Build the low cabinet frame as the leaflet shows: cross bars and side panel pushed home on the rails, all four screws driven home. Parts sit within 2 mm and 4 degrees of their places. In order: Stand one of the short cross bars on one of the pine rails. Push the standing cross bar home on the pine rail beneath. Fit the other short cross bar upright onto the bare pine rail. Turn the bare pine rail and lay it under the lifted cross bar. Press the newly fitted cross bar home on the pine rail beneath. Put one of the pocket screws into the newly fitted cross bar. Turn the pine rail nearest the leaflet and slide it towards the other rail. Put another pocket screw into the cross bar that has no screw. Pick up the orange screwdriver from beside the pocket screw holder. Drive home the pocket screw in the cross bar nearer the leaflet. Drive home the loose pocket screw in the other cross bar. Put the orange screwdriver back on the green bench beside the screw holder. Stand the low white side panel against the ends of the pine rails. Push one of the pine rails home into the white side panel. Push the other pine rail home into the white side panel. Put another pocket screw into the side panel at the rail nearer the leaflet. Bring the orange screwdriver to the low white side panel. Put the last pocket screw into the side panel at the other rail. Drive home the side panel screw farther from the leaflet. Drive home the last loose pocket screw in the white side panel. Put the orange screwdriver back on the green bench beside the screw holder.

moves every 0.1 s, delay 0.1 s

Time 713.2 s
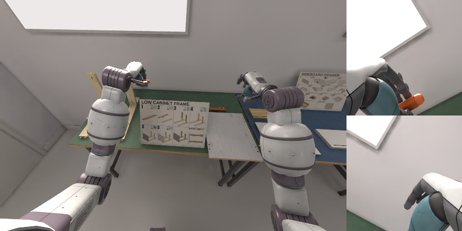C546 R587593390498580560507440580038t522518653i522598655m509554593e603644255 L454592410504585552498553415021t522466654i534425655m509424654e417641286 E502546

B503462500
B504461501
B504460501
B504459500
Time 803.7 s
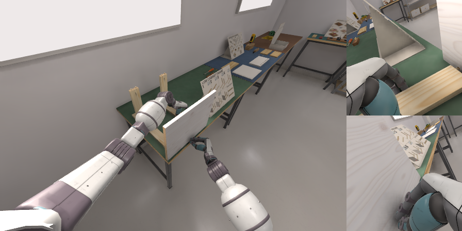C546 R530676362429542556562500579000t521551653i534564655m509563654e598651205 L518679419511599487424500435054t523479653i533404655m509405653e440624311 E502546

L503501497
L502501497
L503501497
L503501497
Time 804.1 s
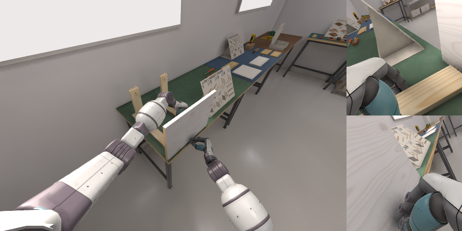C546 R530676362429542556562500579000t521551653i534564655m509563654e598651205 L519679419511599487424500435054t522479653i533404655m509405653e440625311 E502546

L503501497
hold
hold
hold
R511500507
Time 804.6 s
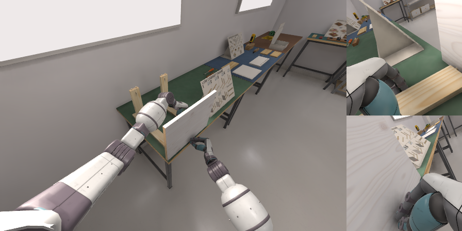C546 R530676362429542556562500579000t521551653i534564655m509563654e598651205 L519679418511599488424501435054t523479653i533404655m509405653e440625310 E502546

R523500514
R535499524
R539499530e533486529 L502500499
R540499534e533484533
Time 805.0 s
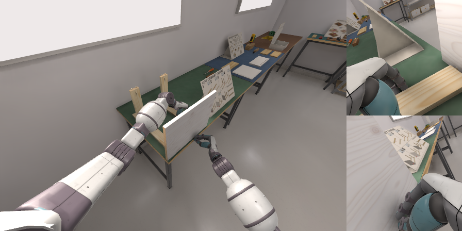C546 R540676368429542556562500579000t521550653i534564655m509563654e603649209 L519679418511599488424501435054t523479653i533404655m509405653e440625310 E502546

R536500534e528485533
R524499529
R512500521
R502499513 L502500498
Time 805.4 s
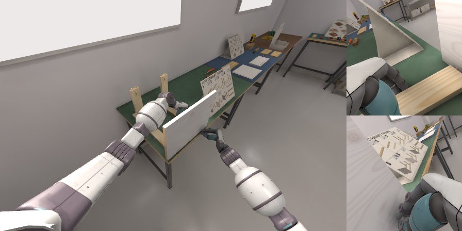C546 R552676381428542556561500579000t521551653i534564655m509563654e614643222 L519679418511599487424500435054t522479653i533404655m509406653e440625310 E502546

R498500507
R495499504 L503500497
R494499504t500502499 L504500496
R494500505 L505500495
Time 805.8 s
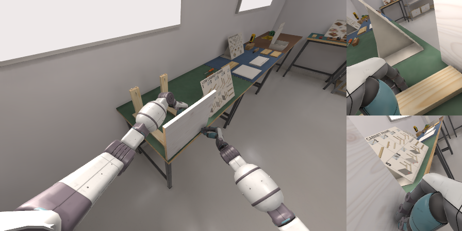C546 R552676384429542556562500579000t521550653i533562654m509563654e614643225 L519679418511599488424500435054t522479653i533404655m508405653e440626310 E502546

R493500504t500502499 L506501494
hold
Rt500503499i501503501
R494500503 Lt507469493
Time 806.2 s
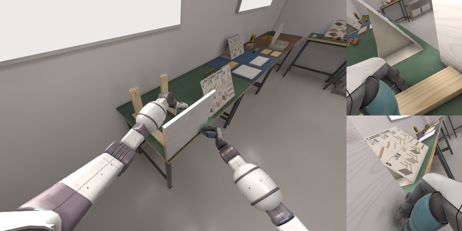C546 R552676384429542556562500579000t520549653i533560653m509562654e614644226 L520679417511599488425501434054t520479653i533404655m508405653e439626310 E502546

Rt500502499
Ri501504501 L505501496
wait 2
R496500501t500502499i502504502 L502500498t504484498i500507499m500507499
R497500500 L499500499t499500500i500501500m500501500
R500499499 Lt500501500i500499500m500499500
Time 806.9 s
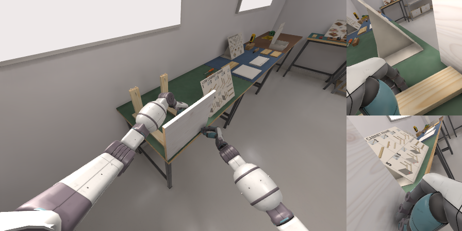C546 R552676384429542556562500579000t520548652i533561653m509562654e614644226 L520679417512599487424501435055t520479653i533404655m508405653e439626310 E502546

R502499497
R501499494 Lt500501500i500499500m500499500
R498501490i500501500 L499499500m500499500
R494500487i499500500 L499490500t500505500i500496500m500495500
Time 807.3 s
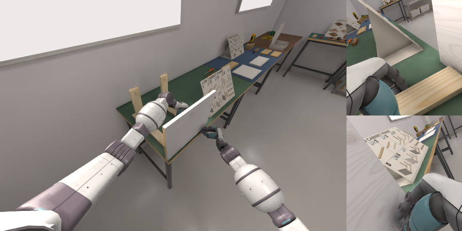C546 R552676383429542556562500579000t521549652i534564654m509562654e614643225 L520679417512598487424500435059t520481653i533401655m508403653e439626310 E502546

R492500485t499502500 L497479498t501508500i500491500m501490501
R489500484i499499500 L488473491t501508500i501489500m501489501
R487501484 L477477482500499500500i501494500m501494501
R486501485 L467487474t501502500i501500500m501500500
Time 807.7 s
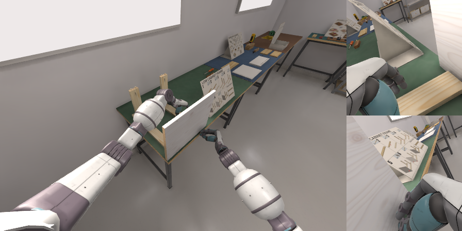C546 R548676377429542556562500579000t521549652i533564655m509563654e612645219 L517671415511599487424500435076t520489653i533392655m509393654e436626310 E502546

R486499487e493504489 L463494470500499500500i500503500m500502500
R486500488 L461499469499499500500i500503500
R486501487 L461500468499499500500
R485501487 L460499469499499500500
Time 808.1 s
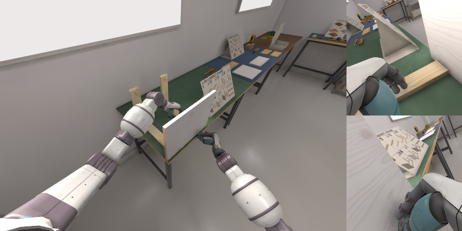C546 R543676371429542556562500579000t521549653i533563655m509563654e609647214 L502668403511599488425500434076t521490653i534394655m509394654e421632299 E502546

R486500487 L460499468499499500500
R485500487 L460500468499499500500
R485500488 L460500468499498500500
R484501490 L460500468
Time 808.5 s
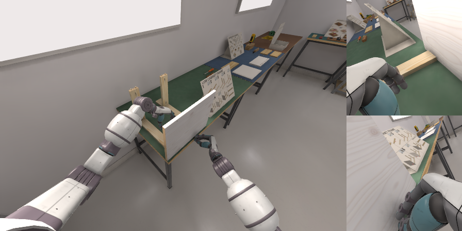C546 R537675366429542556562500579000t521549653i533563655m509563654e604649209 L486668391511599488427501432075t521490653i534394655m509394654e406636287 E502546

R484501491 L462501469
R485500493 L469505475499499500500
R488500495 L477509483
R490501501e495502503 L486508493
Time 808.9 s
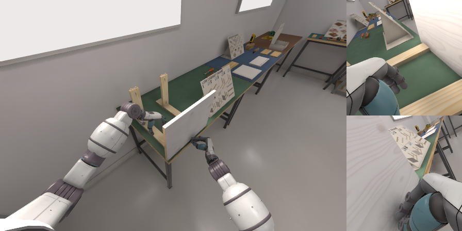C546 R531675363429542556562500579000t521549653i533563655m509563654e599651206 L472668380512599489428501431075t521490653i534394655m509394654e393637274 E502546

R490501507e495503509 L492503501
R490500512 L493500508499500500500
R487501513 L490502510
R484500516 L485501515
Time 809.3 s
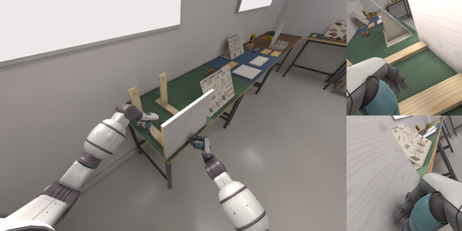C546 R527676365429542556562500579000t520549653i533562654m509563654e596652208 L468670380512599488428500431075t521490653i534394655m509394654e390637272 E502546

R480500519 L482500518
R477501524 L479500522
R476501526 L477501524
R475501527t499503499 L476501525
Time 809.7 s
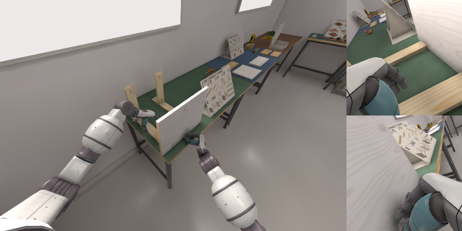C546 R520676373429542556562500579000t520549653i533562654m509563654e590655215 L461670388512598487428500431075t521490653i534394655m509394654e389634276 E502546

R474500526 L476500526
R474500526e479505529 L476500525
R474500526 L476500525
R476500526 L477500524
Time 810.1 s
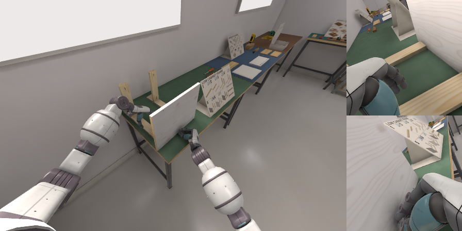C546 R511676383429542556562500579000t520549653i533562654m509563654e581658225 L452670398512598487428500431075t521490653i534394655m509394654e389630283 E502546

R477500524 L479500522
R480500520 L482500519
R483500516 L485500516
R487500512 L489500512
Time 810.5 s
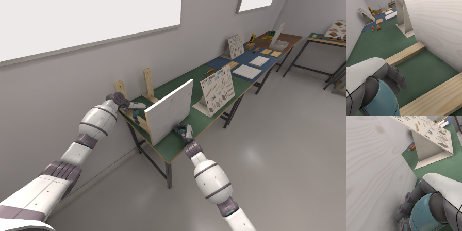C546 R503676391429542556562500579000t520549653i533562654m509563654e573659234 L444670406512598487428500431075t521490653i534394655m509394654e390627288 E502546

R491500509 L492500507
R495500506 L496500504
hold
hold
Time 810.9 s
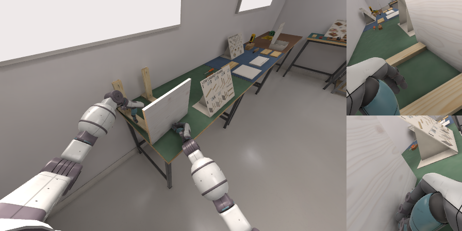C546 R500676394429542556562500579000t520549653i533561653m509563654e570659238 L441670409512598487428500431075t521490653i534394655m509394654e390625291 E502546

hold
L499501500
Rt500502500
hold
L499501501
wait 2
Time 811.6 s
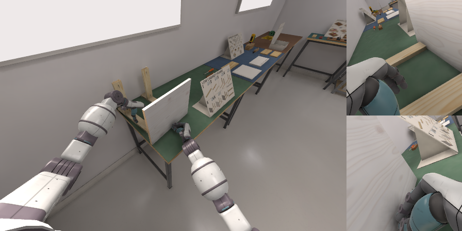C546 R500676394429542556562500579000t520549653i532561653m509563654e569659238 L441670409512599487428500431075t521490653i534394655m509394654e390625291 E502546

hold
R501499493502497498500
R503497486505493496500t499502499
R501498483507490495500t499502499
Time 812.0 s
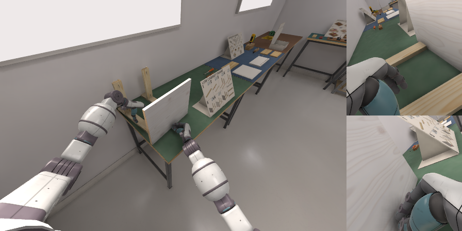C546 R501675392428542555560498580000t520549653i533563654m509563654e571659237 L441670409512598487428500431075t521490653i534394655m509394654e390625291 E502546

R495499484509487494500
R491500485510486493500
R489501486510485493500
R489501487510485494500
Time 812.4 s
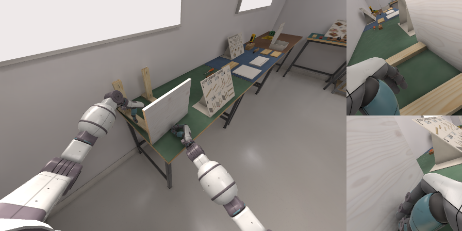C546 R498675385423543548545482588000t520549653i533563654m509563654e582656236 L441670409512598487428500431075t521490653i534394655m509394654e390625291 E502546

R489500487510485494500
R489500487511486493500
R489500486510486493500
R489501486510485493500
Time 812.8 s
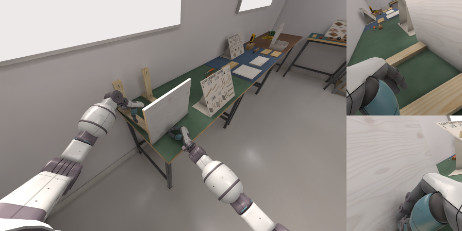C546 R493675379419544539525466591000t520549653i533563654m509563654e592653239 L441670409512599487428500431075t521490653i534394655m509394654e390625291 E502546

R489499487510485494500
R489500487510485493500
R488500487510485493500
R488500487510485493500
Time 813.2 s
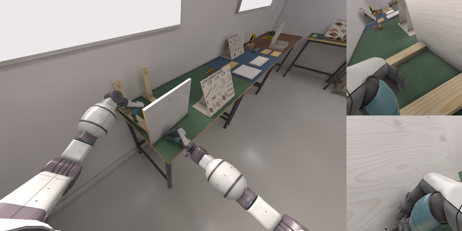C546 R488676373417548529503452588000t520549653i533563654m509563654e601648245 L441670409512598487428500431075t521490653i534394655m509394654e390625291 E502546

R487500488510486494500
R484501494509488494500
R482503500506490495500
R484503505503494497500e494496519
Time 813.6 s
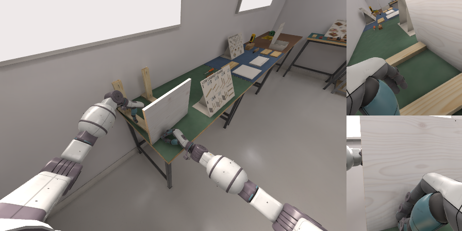C546 R482676369417552521483441579000t520549653i533563654m509563654e605643253 L441670409512599487428500431075t521490653i534394655m509394654e390625291 E502546

R490501506501497499500
R493500506
R493499507
R491500508m500503500
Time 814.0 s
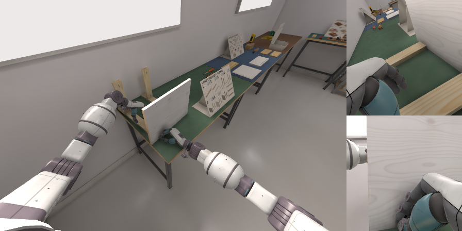C546 R478677371417553519479440577000t520548653i533563654m508560653e603643259 L441670409512599487428500431075t521490653i534394655m509394654e390625291 E502546

R491500509m500503501
R491501510t500503499
R492500511m500505502
R492500510
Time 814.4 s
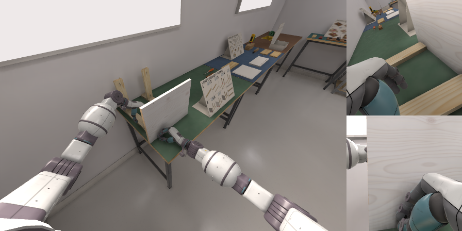C546 R476677373417553519479440577000t520548653i533563654m508559652e601643261 L441670410512599488428500431075t521490653i534394655m509394654e390625292 E502546

R493500509t499503499
R495501507m500506502
Rt500503499
R497501506t500503498
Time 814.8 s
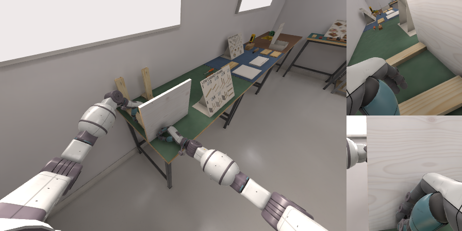C546 R475677375417553519479440577000t520546653i533563654m508557651e599643263 L440670410512599488428500431075t521490653i534394655m509394654e390625292 E502546

Rm500508503
hold
R497502506t499503499
R496502507
R495502508t500503499
R494502509t500503499
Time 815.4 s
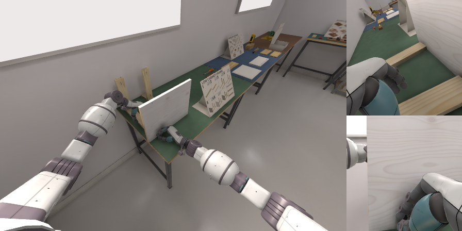C546 R474677375417553519479440577000t521546652i533563654m508556650e599643263 L440670410512599488428500431075t521490653i534394655m509394654e390625292 E502546

R493502509
R493503510m500511506
R493503510t499503499m500512506
hold
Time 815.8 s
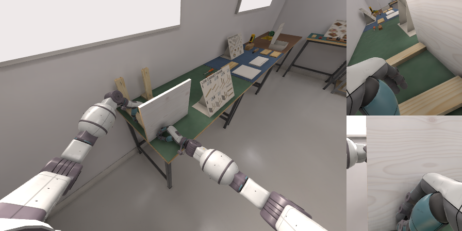C546 R474676376417553520480439577000t522545653i532560653m507553648e598643264 L440670410512599488428500431075t521490653i534394655m509394654e390625292 E502546

Ri501503501m500514507
Rt500504499
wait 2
R491504509t499503499
R489504510
R488505510
R486505511m499516507
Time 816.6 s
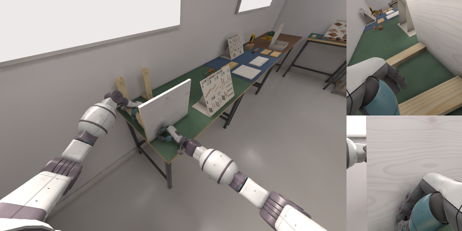C546 R473676376417553520480439577000t522544653i532559652m507551647e597643264 L440669410512599488428500431075t521490653i534394655m509394654e389625292 E502546

Rt500504499
hold
hold
hold
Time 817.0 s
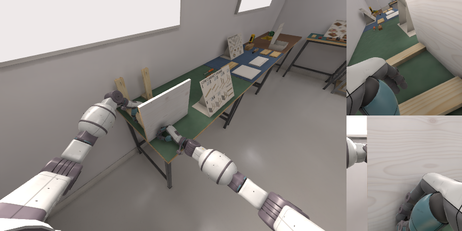C546 R473676377418553521481439576000t522543653i532558652m507550646e596644264 L440669410512599488428500431075t521490653i534394655m509394654e389625293 E502546

R487506511
R486506511
R484506512
hold
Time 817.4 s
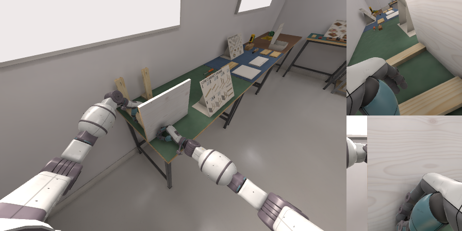C545 R472676377418552522481438576000t522543653i532558652m507550646e596644264 L440669410512599488428500431075t521490653i534394655m509394654e389625293 E502546

R484507512
Rm499518509
hold
Rt499503498
hold
R487507510
R493506506
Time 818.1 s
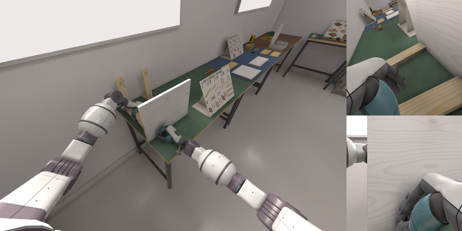C545 R472676377418552523482438576000t522543652i532557652m507549645e595645263 L440669410511599488428500431075t521490653i534394655m509394654e389625293 E502546

R498506503
R503505500
R512502501
R524499506i500499501m499512507
